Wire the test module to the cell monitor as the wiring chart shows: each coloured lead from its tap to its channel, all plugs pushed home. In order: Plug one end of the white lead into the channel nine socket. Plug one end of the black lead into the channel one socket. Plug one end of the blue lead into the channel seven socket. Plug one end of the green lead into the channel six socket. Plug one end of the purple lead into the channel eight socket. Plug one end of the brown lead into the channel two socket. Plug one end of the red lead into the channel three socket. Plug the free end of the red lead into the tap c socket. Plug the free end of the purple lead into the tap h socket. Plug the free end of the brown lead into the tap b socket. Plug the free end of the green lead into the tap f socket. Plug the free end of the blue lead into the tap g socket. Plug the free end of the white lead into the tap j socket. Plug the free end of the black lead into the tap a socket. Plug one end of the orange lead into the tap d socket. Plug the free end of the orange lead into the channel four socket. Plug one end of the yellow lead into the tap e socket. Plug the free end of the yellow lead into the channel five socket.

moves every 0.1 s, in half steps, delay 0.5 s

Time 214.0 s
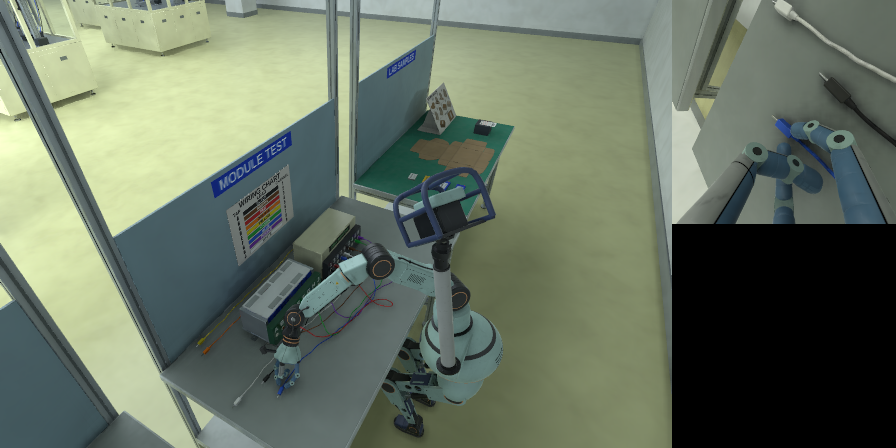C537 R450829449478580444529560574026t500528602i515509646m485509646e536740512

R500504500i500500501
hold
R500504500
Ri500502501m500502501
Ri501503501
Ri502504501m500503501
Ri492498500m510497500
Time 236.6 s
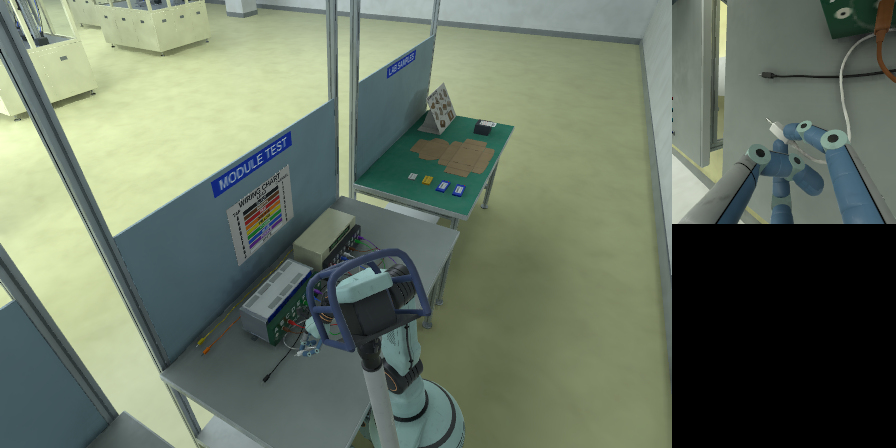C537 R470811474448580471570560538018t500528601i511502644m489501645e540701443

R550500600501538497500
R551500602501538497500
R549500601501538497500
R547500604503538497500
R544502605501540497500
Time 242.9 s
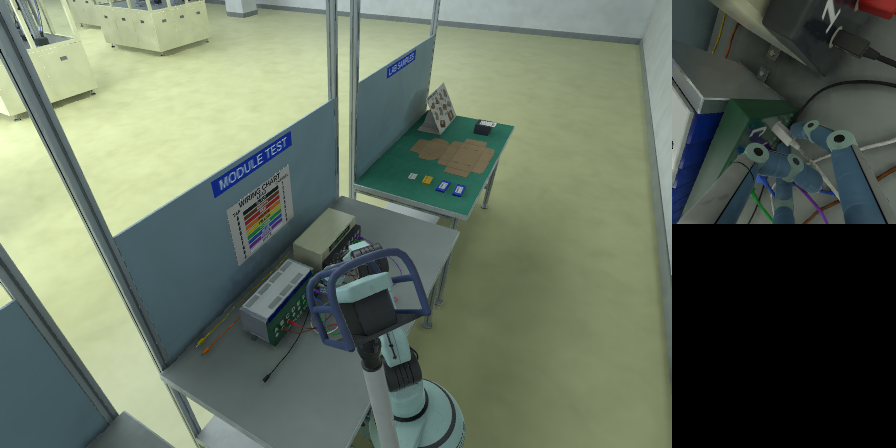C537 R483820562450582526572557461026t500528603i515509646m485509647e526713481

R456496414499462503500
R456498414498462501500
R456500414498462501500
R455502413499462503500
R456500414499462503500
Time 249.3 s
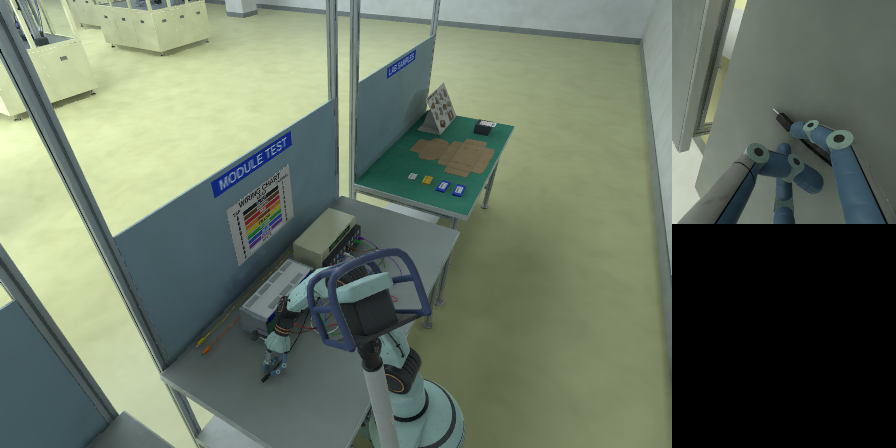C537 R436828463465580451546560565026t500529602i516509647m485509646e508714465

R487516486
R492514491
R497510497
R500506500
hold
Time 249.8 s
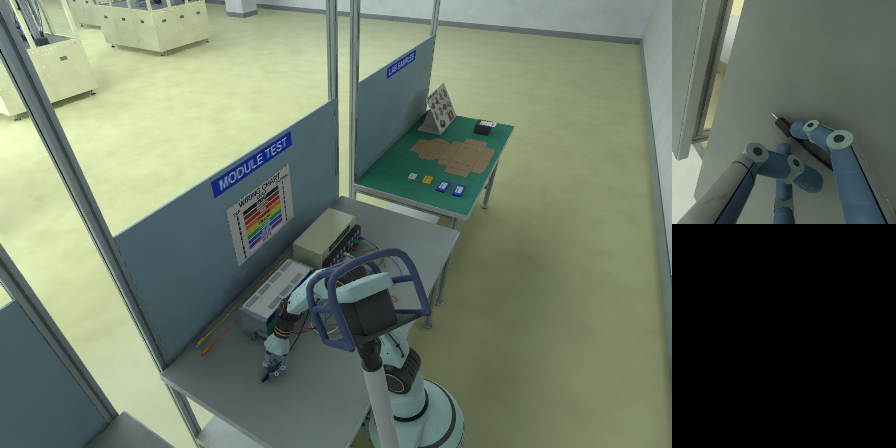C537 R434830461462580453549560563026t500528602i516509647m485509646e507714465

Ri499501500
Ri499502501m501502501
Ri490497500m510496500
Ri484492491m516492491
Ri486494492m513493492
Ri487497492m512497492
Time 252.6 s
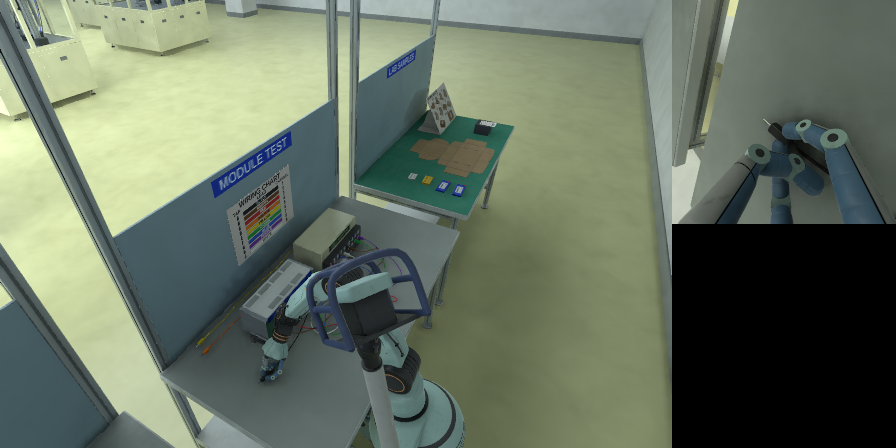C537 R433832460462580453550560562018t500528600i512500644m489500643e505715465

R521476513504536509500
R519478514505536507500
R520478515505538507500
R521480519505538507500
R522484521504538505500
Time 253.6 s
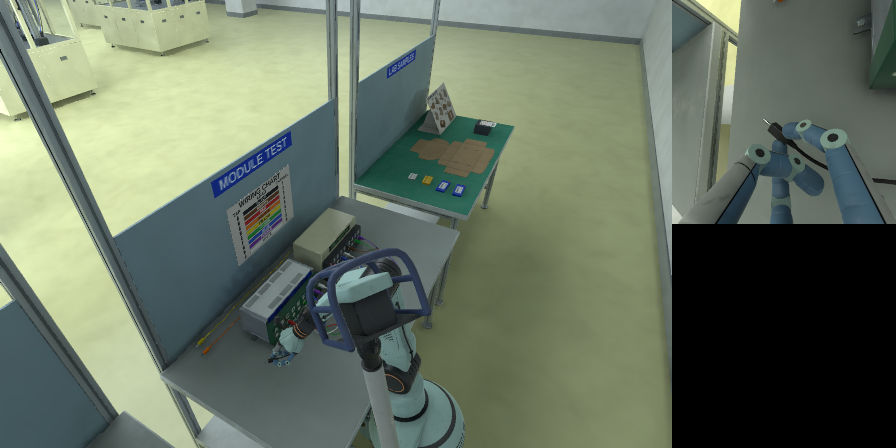C537 R443815467435574484567566534018t500528600i512500644m489500643e532702451

R516498528497538493500
R516500528494538492500
R515500529492536492500
R513500529492536491500
R510500528489536490500
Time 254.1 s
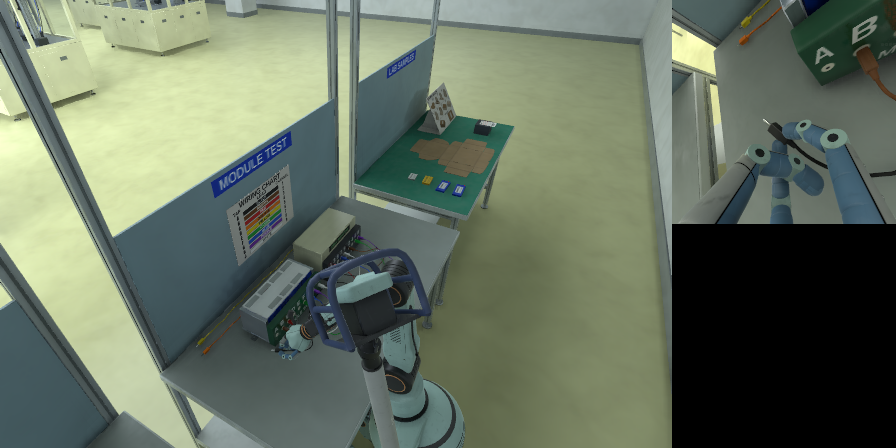C537 R449813475435575508576565509018t500528601i512500644m489500643e541701447

R506504528484532489500
R500516530487524490500
R493526534491518495500
R486532528497510497500
R484530518
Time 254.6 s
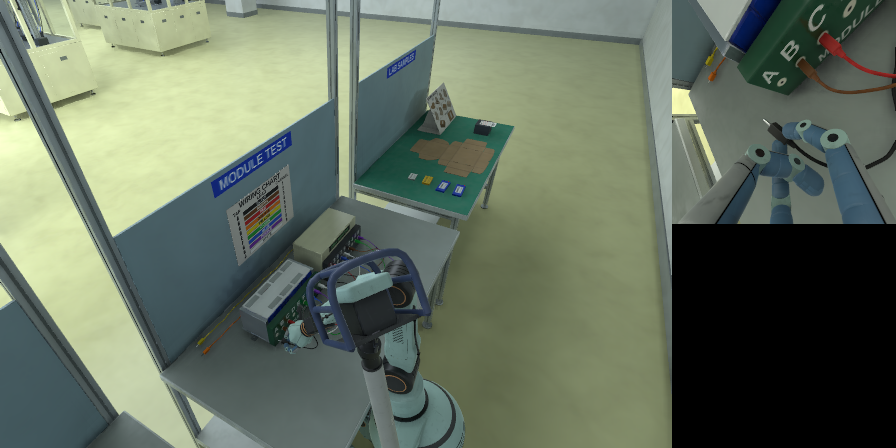C537 R453814483446581524578558478018t500528600i512500644m489500643e543700447

R489520509500500500500
hold
hold
hold
R493498505
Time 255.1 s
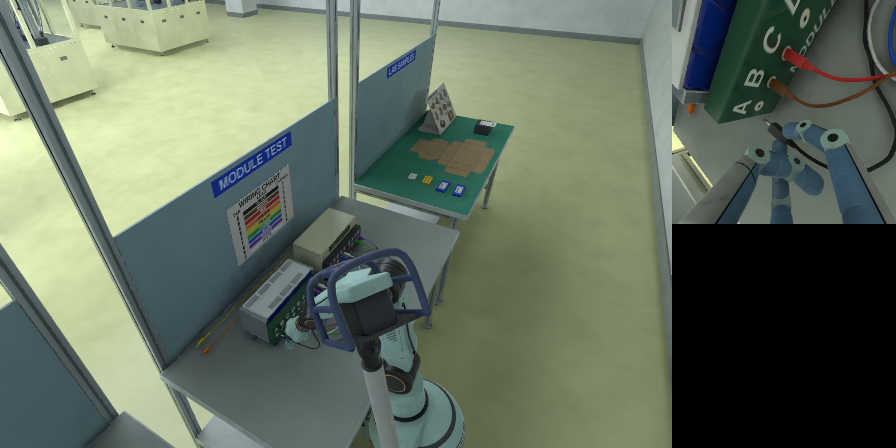C537 R453819490457587525575550457018t500528601i512500644m489500643e534702450

R487500510
R488500507
R492500506
R493500505
R492500506
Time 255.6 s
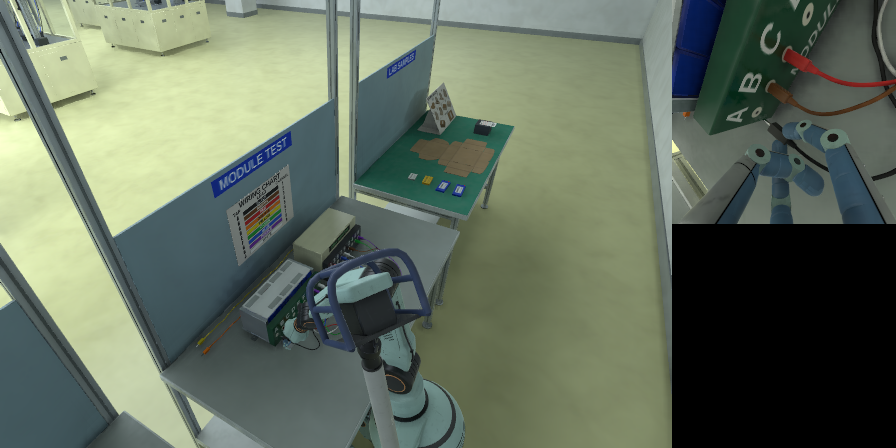C537 R451821491457587525575550457018t500528600i512500644m489500643e531703452

hold
hold
hold
R495500502501502502500
R489500505
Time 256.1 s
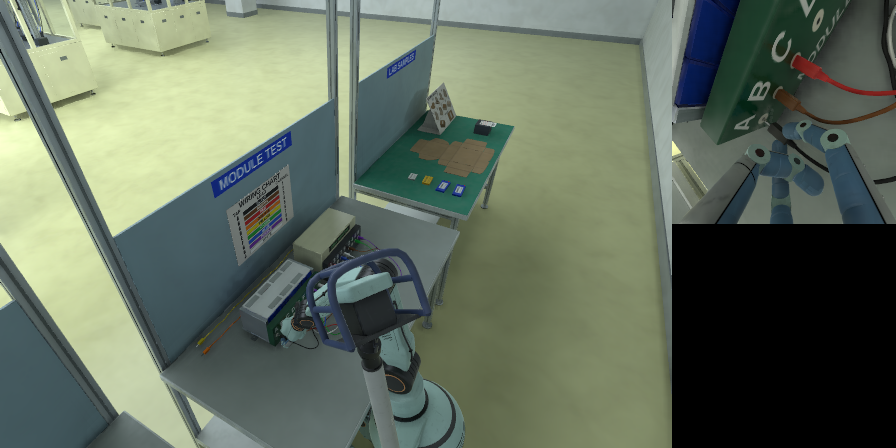C537 R449821493457587525575550457018t500528601i512500644m489500643e528703453

R485498506
R484498509
R484498509
R482498510
R481498511
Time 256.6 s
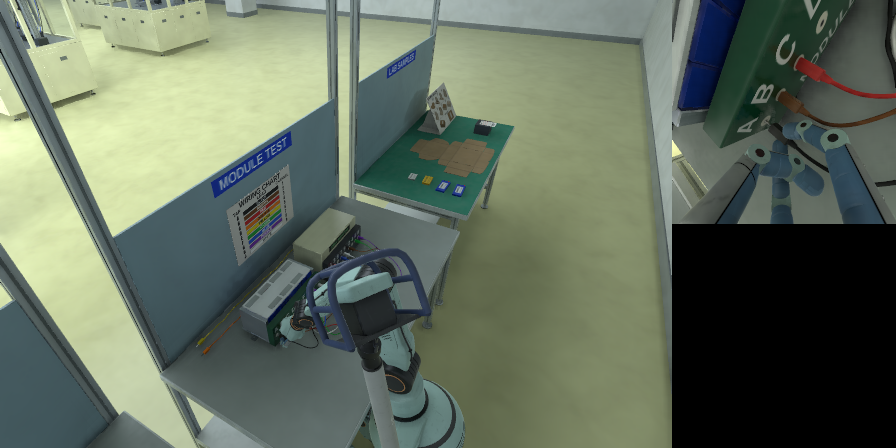C537 R448821494457586526574550456018t500528600i512501644m489501643e528704453

R481500512
hold
hold
R498502501
R505504496
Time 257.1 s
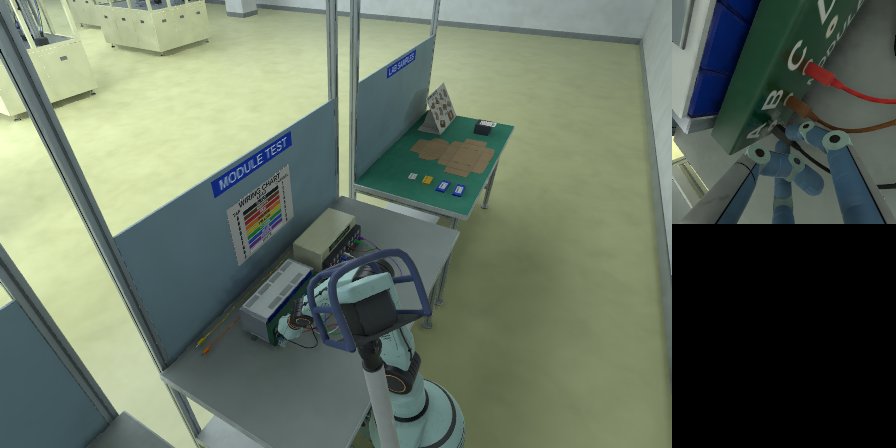C537 R445821495457586526574550456019t500528601i511505644m489505644e526704454

R505502496
hold
hold
hold
Rt500500502i501502498m499502498
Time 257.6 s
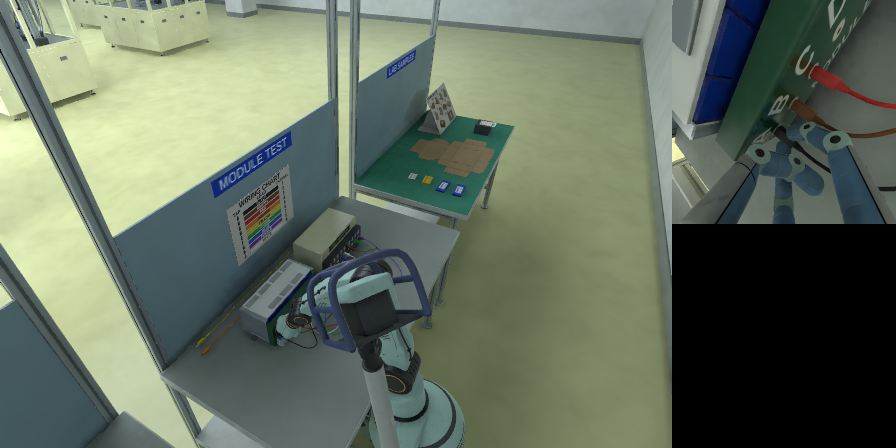C537 R444821496457586526574550456019t500528600i511505645m489505644e525704454

Rt500499500i508505499m492505499
hold
R502500499i508505499m492505499
Ri502503502m497503502
Rt500501500i500502503m500501502
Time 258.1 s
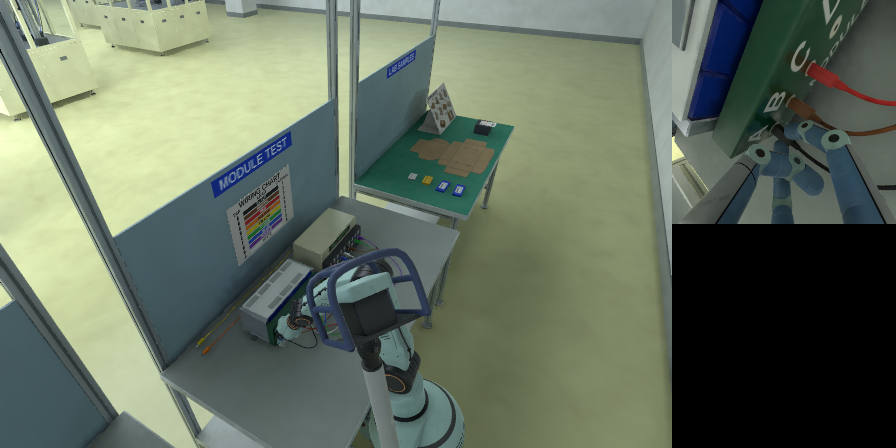C537 R445821495456586526574551456018t500528601i512503644m489502643e526704454

Rt500501501i493499502
Ri491497501m502499501
Rt500500501i494497500
Rt500500501i500500501m502500501
Ri503502500
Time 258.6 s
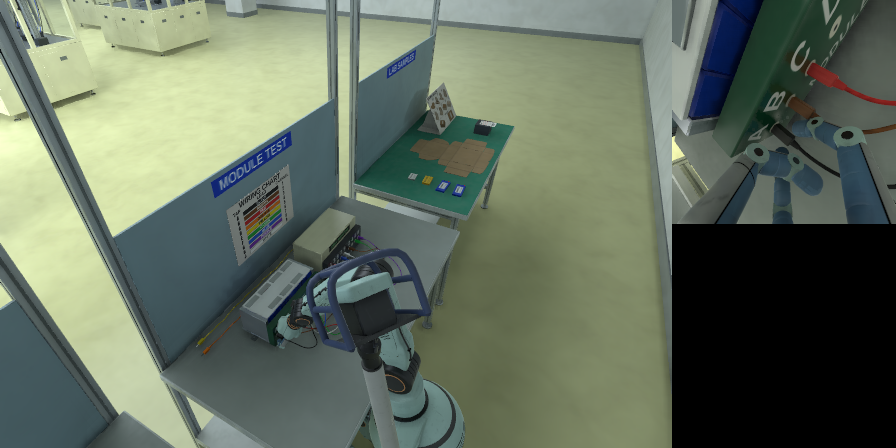C537 R445821495456586526574551456031t500527601i520508644m480509643e526704454

Ri505503500
R500496500i503502500m501500501
R503476497i500501500m501500501
R504454489
R500444485502496505500m501500501
R491446484507490512500i499499501
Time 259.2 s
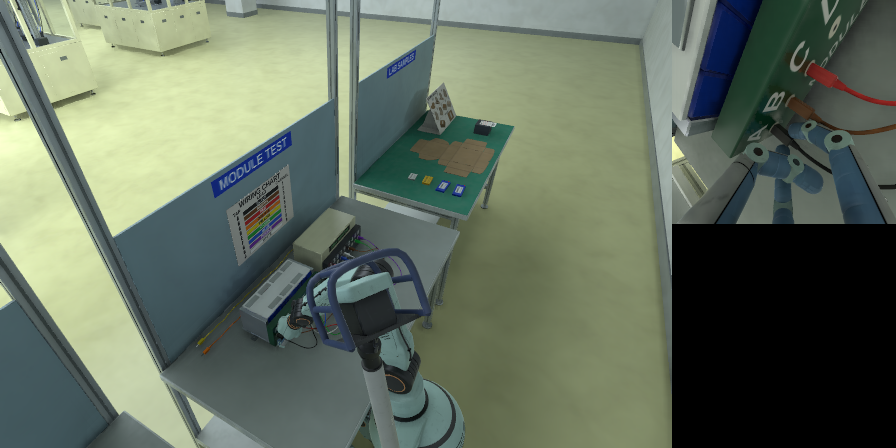C537 R445821495456586526574551456026t500528602i514507646m483508645e526704454

R486452484511486515500
R486456482514484516500
R484456483513482520500i499500500
R483456486511484521500
R480466489509486516500
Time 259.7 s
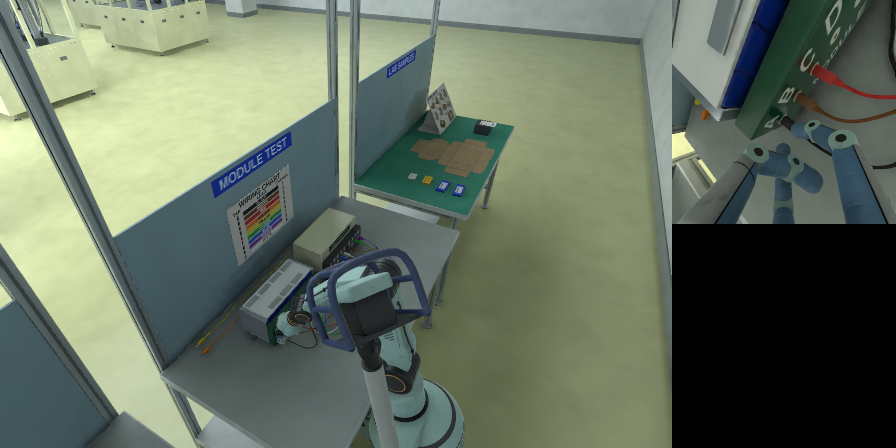C537 R445813493455585526574552457027t500528602i516509646m484508646e533702451

R477476488507486512500
R475478489505486511500
R467476490504482514500
R455474491502478514500
R442480493501474513500
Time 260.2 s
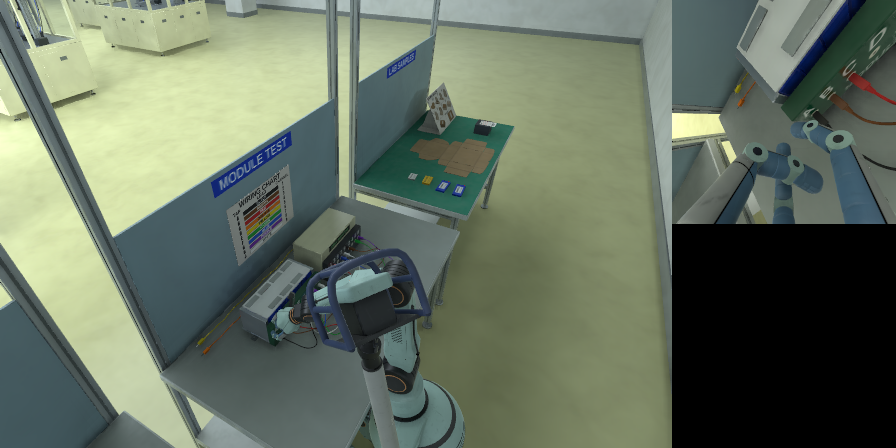C537 R441800489438573527569568475026t500528602i515509647m484508647e543700447

R437490497502474510500
R433498501500472509500
R432504504498472505500
R433512505497472503500
R435518507496472502500
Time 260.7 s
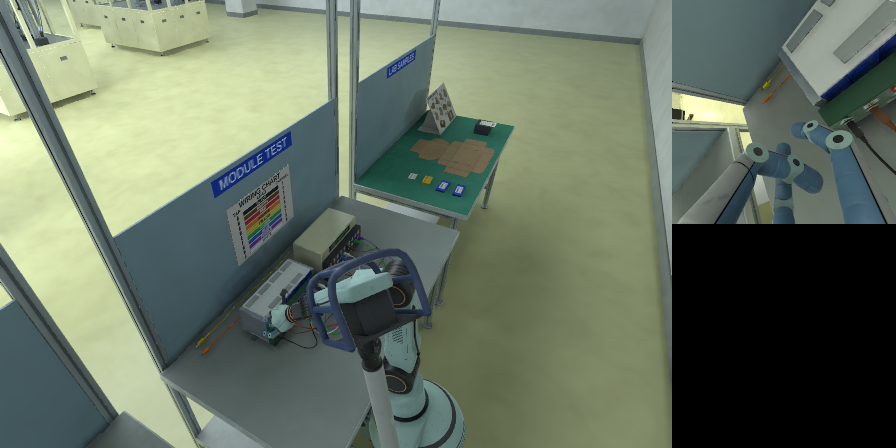C537 R432792486426563521562577489026t500528602i515509647m484508647e542701447

R439524509497472499500
R441528510497472497500
R443530510496472495500
R448532510497474493500
R450536511500474489500
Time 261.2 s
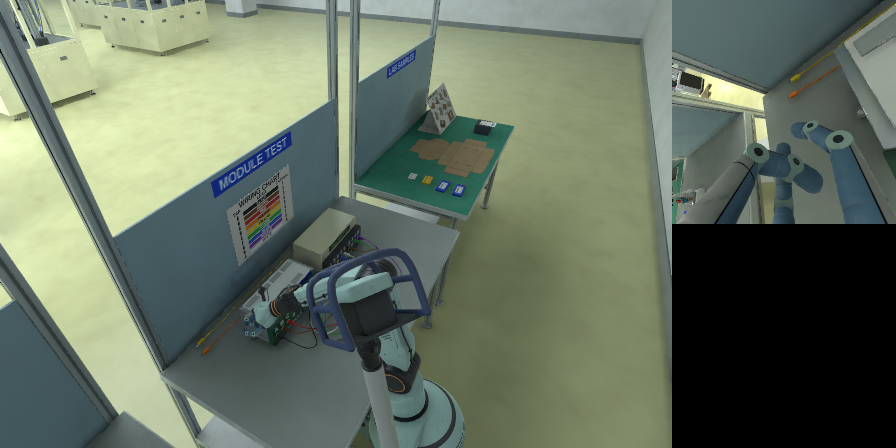C537 R414792485419559501559581504026t500528602i515509647m484508647e526704454

R453536512500474489500
R453536512502474490500
R454536509504476489500
R456538508506476489500
R456536508508478488500
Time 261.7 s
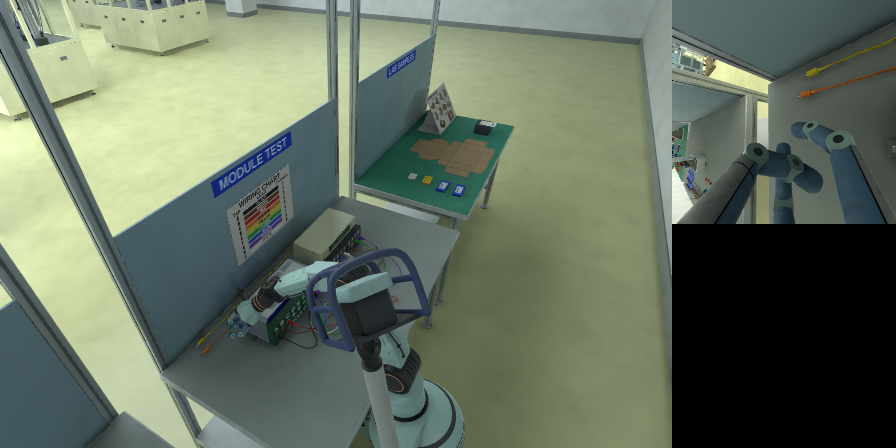C537 R398800487425562478560578517026t500528602i515509647m484508647e508714465

R456536508511480486500
R458538508513480485500
R458544508509486490500
R458550508504492494500
R469548505504498498500
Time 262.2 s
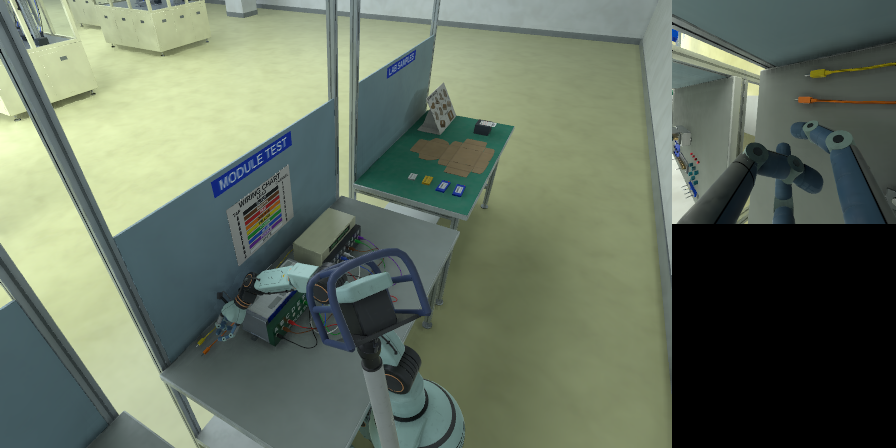C537 R385810489439571464562570534026t500528602i515509647m484508647e491729474

R486542502
R496524502
R500510500
R500502500
hold
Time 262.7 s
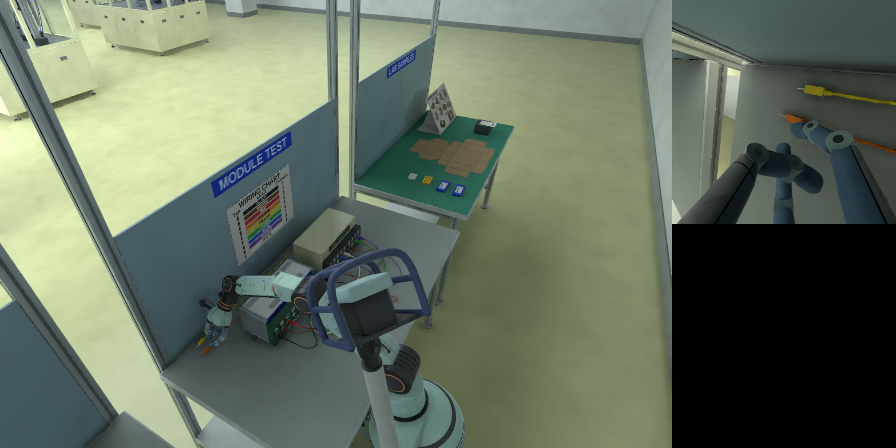C537 R374822491454580462563560549026t500528602i515509647m484508647e478748479

hold
R497504499498498501500
R494510496
R492516491500498500500
R491516484
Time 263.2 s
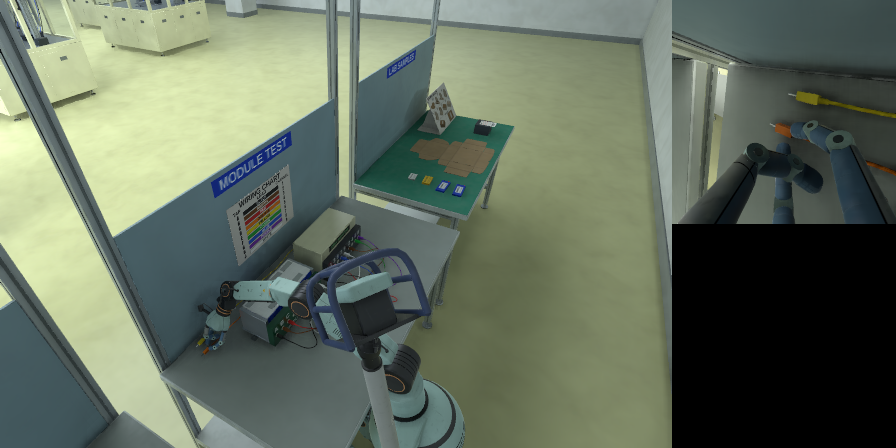C537 R372828492453580463563560550026t500528602i515509647m484508647e476752479

R494514487
R498512496
hold
R500506500i501502500m501502500
Ri501504501m502504500
Ri502505501m502505500
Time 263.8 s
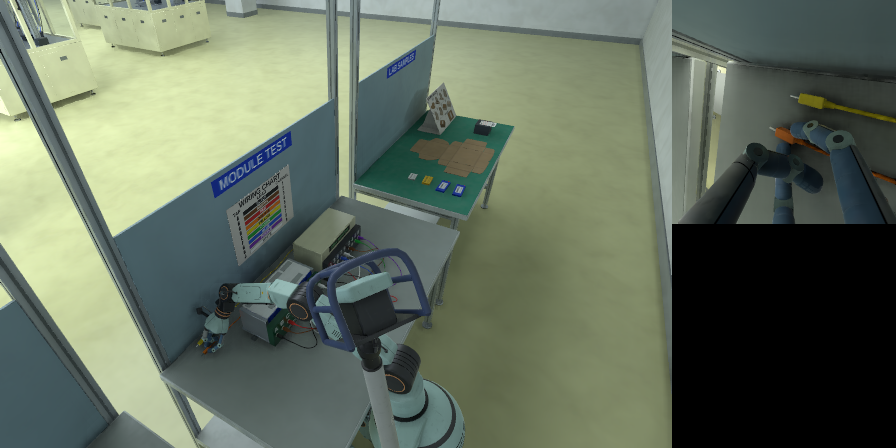C537 R371831490454580462562560550026t500528602i515509647m484508647e474754479

Ri502506502m502507501
R500504500500500500500i498504502m505504501
Ri484493492m516492491
hold
Ri486495492m513493492
Ri488499494m512499494
Rm511501495
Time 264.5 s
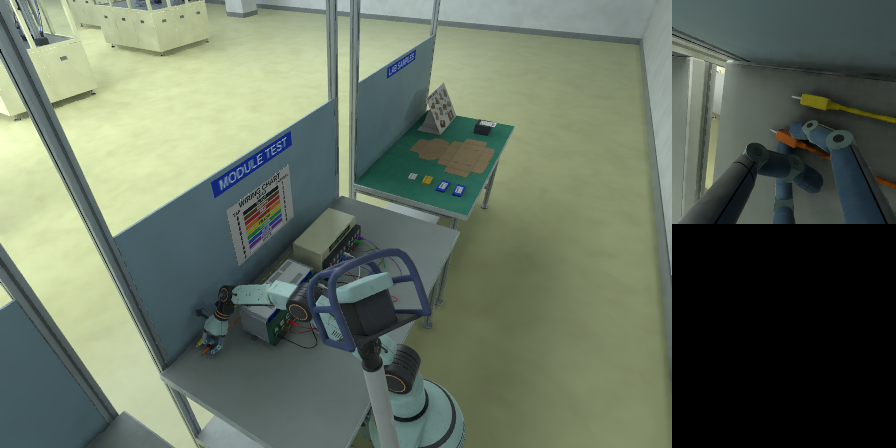C537 R370832489453580462562560550025t500528602i515508646m486508646e474755478

Rt500500499
hold
hold
hold
Rt500500501i492499499m508499499
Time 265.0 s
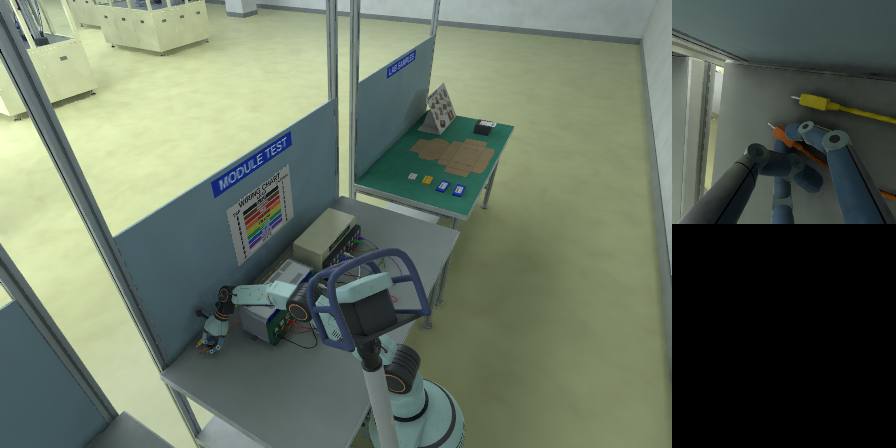C537 R370832489453580462562560550018t500528602i511504644m490503644e474755479

Ri483492489m517493489
hold
Ri483494489
Rt500500498i484498491m517499491
Ri484499492
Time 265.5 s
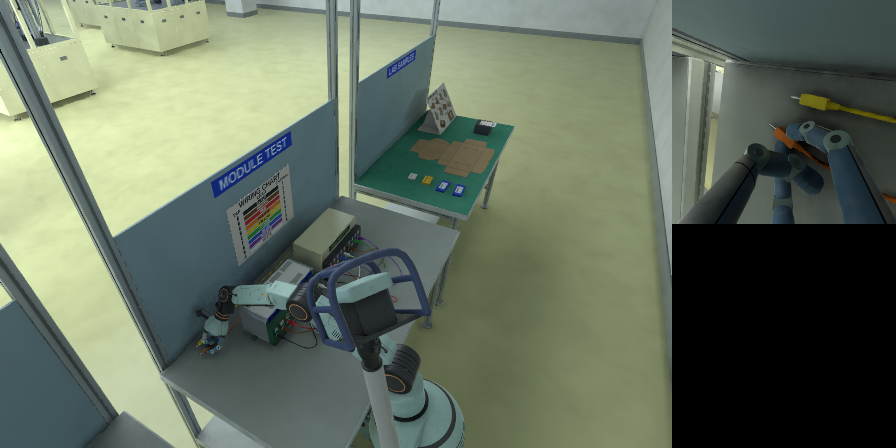C537 R370832489453580462562560550019t500528601i512505645m489504644e474755479

hold
hold
hold
R505476496
R509448492
R512422482497502499500
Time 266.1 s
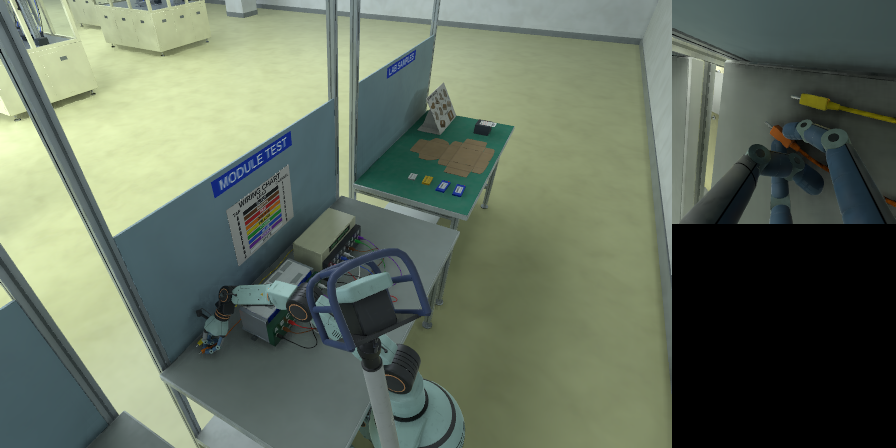C537 R370832489453580462562560550018t500528601i512501643m489499643e474755479

R512406473495504498500
R513400466489508494500
R514398463481512491500
R514400461478512490500
R513400459479514492500
R512400458477514493500
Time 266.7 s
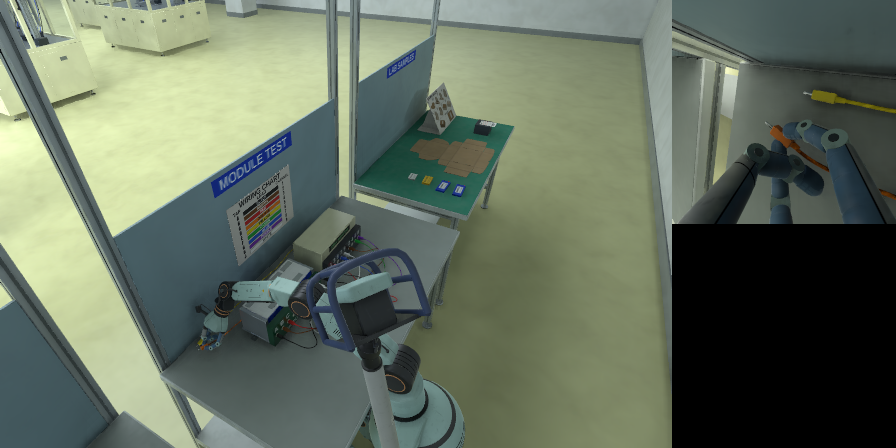C537 R372822487453580462562561549018t500528601i512501643m489499643e477748477

R515402459477514493500
R515402459477514493500
R515402459475514493500
R514402457476514495500
R514402457476514495500
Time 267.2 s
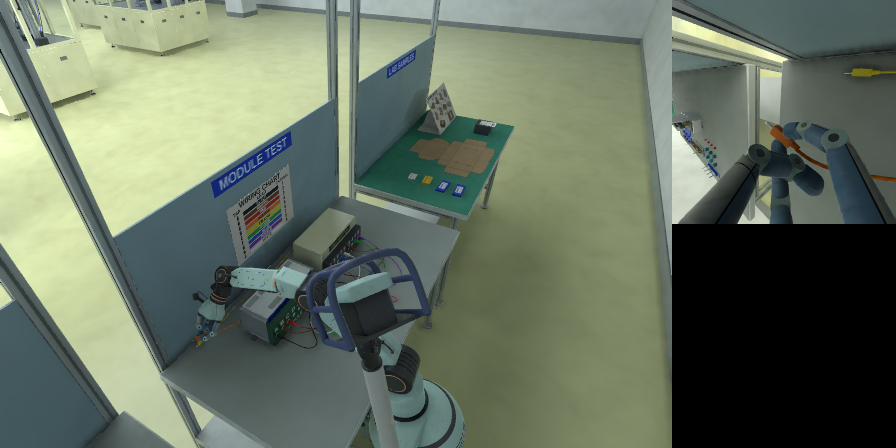C537 R376795477454576455571562533018t500528600i512501643m489499643e484736472

R515402454476514495500
R516404456477514497500
R516404456475514498500
R518406455475514498500
R517406453476514500500
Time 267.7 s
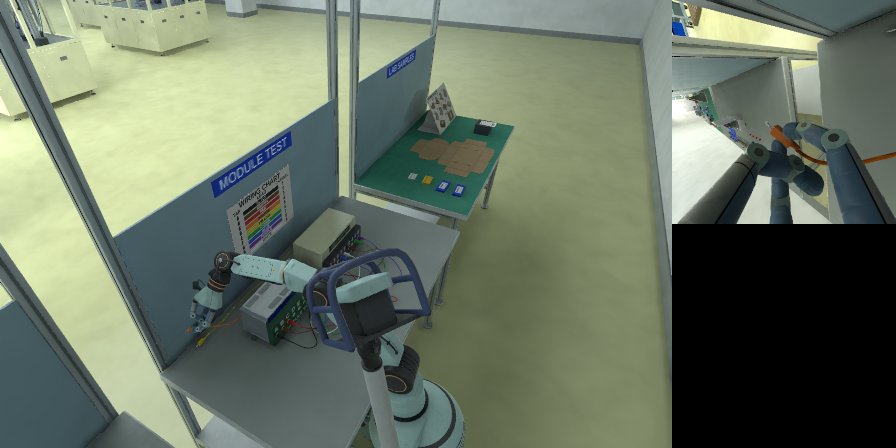C537 R380768465451568445578562509018t500528601i512501643m489499643e491726467

R517404453476514500500
R517406453476514500500
R515406454477514501500
R517404453477514501500
R517404453477514501500
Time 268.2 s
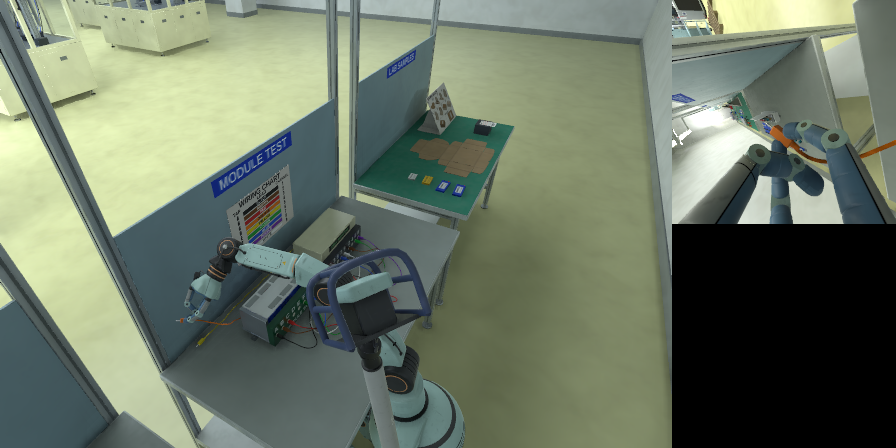C537 R385741453446557438579559484018t500528600i512501643m489499643e499718462

R519404453475516502500
R517406453476516504500
R518404451476514506500
R518404451476514506500
R518404451476516506500
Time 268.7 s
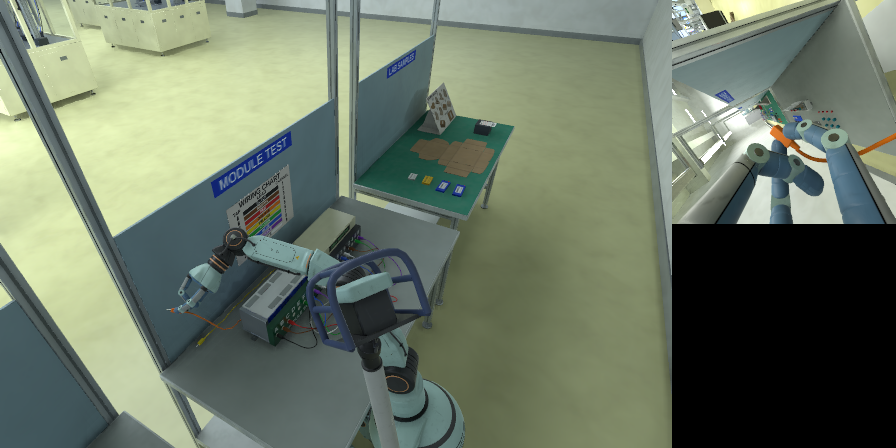C537 R389715440437543435576553461018t500528601i512501643m489500643e508711457

R519406453476516506500
R520406452476514506500
R520406450479514507500
R530410448483508505500
R541418449488502503500
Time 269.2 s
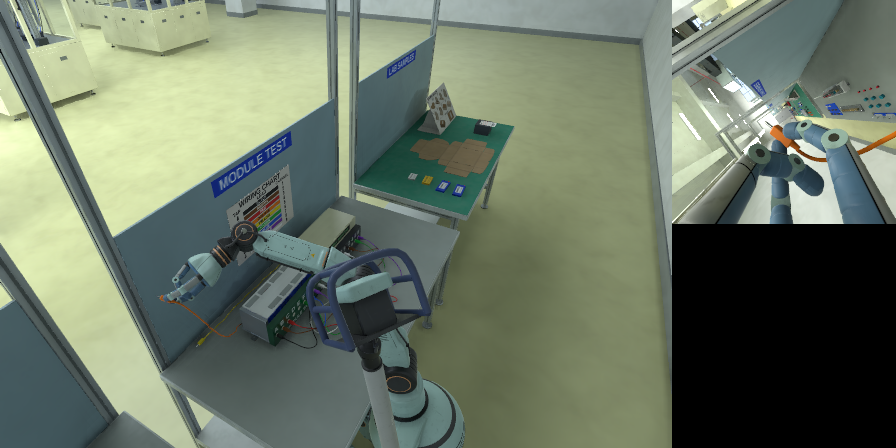C537 R394689427427526437567544440018t500528600i512501643m490500643e518707452

R552442460493498499500
R559466470498496496500
R554486479501494497500
R542496486499494498500
R524500494
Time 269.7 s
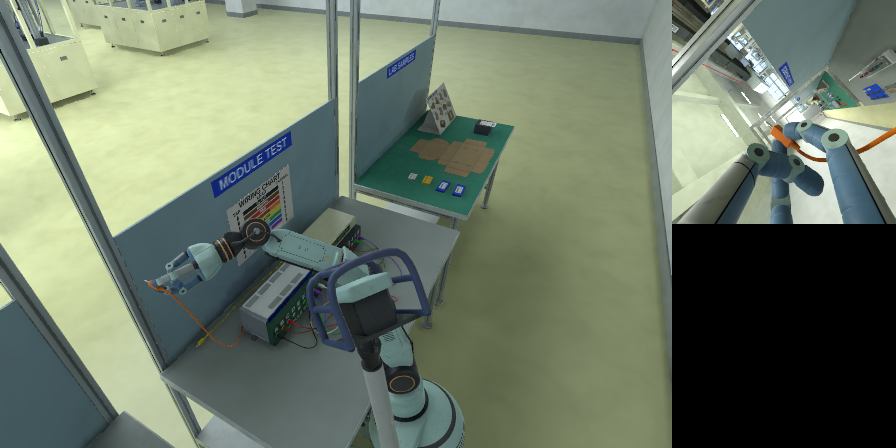C537 R400663414419510442557533425018t500528601i512501643m490500643e523705449

hold
hold
hold
hold
hold
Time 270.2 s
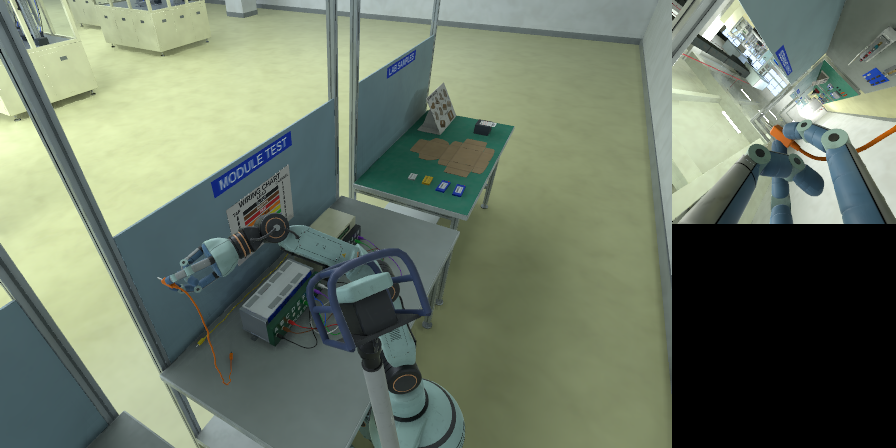C537 R414654406421510440560530426018t500528600i512501643m490500643e530703450

hold
hold
hold
hold
hold
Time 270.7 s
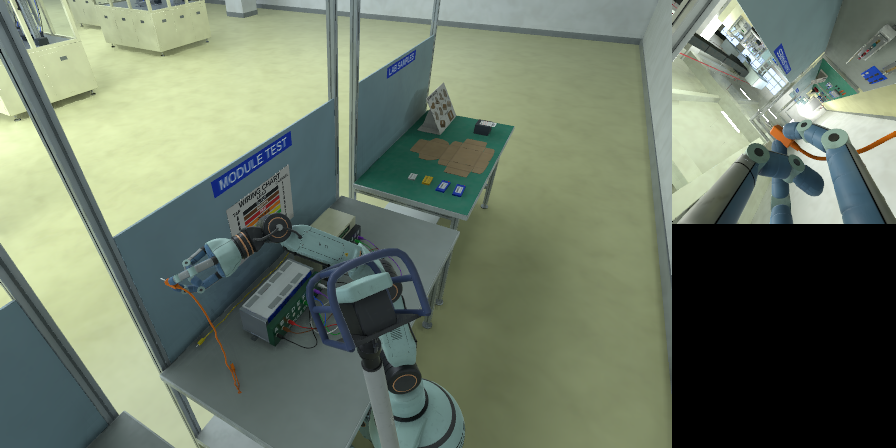C537 R415654406421510439561530426018t500528601i512501643m490500643e531702450

hold
hold
hold
hold
hold
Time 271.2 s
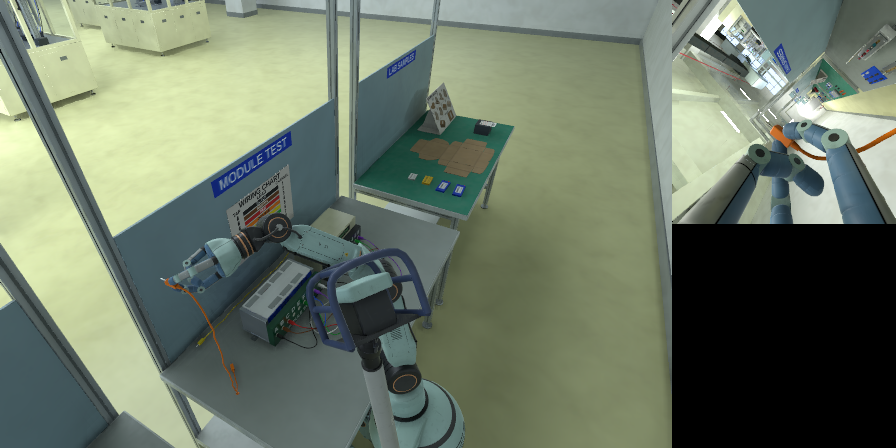C537 R415654406421510439561530426018t500528600i512501643m490500643e531702450

hold
hold
hold
hold
hold
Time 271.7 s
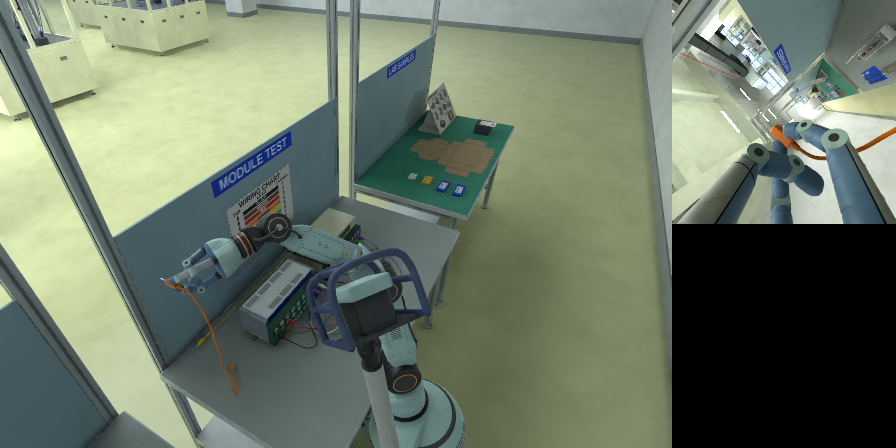C537 R415654406421510439561530426018t500528601i512501643m490500643e531702450

hold
hold
hold
hold
hold
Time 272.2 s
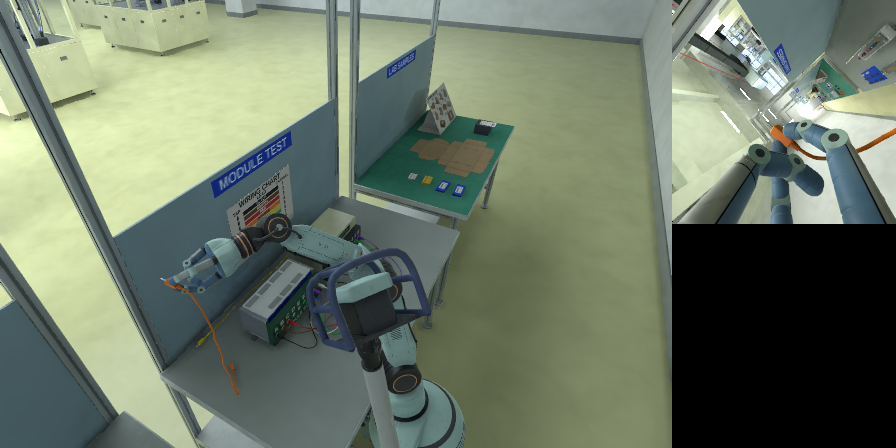C537 R415654406421510439561530426018t500528600i512501643m490500643e531702450

hold
hold
hold
hold
hold
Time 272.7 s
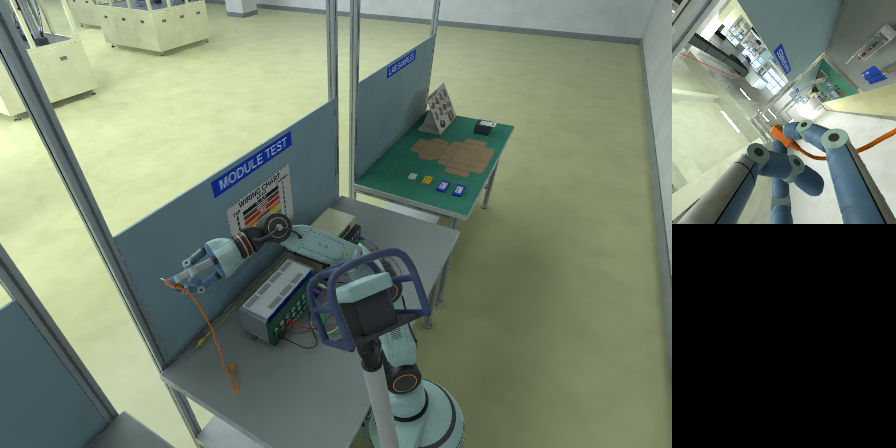C537 R415654406421510439561530426018t500528601i512501643m490500643e531702450

hold
hold
hold
hold
hold
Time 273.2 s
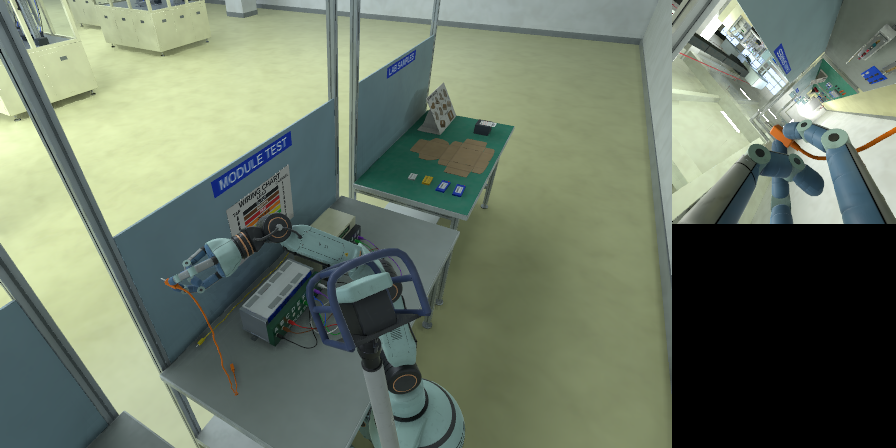C537 R415654406421510439561530426018t500528600i512501643m490500643e531702450

hold
hold
hold
hold
hold
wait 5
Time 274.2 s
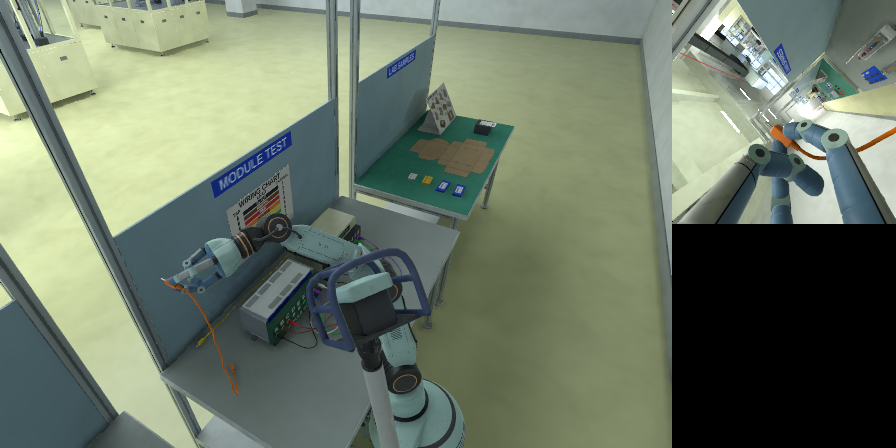C537 R415654406421510439561530426018t500528600i512501643m490500643e531702450

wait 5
R503504501502500499500
R511520515505502498500
R518538531511504495500
R530556548516506493500
R537572560520506491500
R540578566523506488500
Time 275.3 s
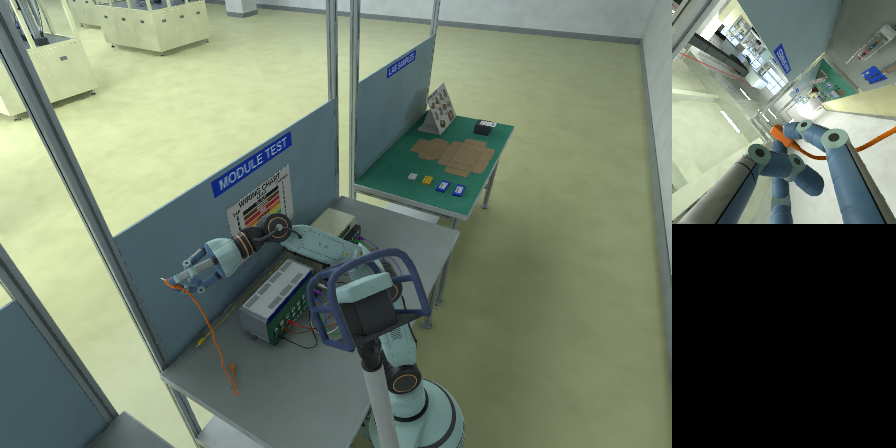C537 R415654406421510439561530426018t500528600i512501643m490500643e531702450

R540580566525508487500
R539580564523508488500
R540580566523508488500
R540580566524508485500
R540582566524508485500
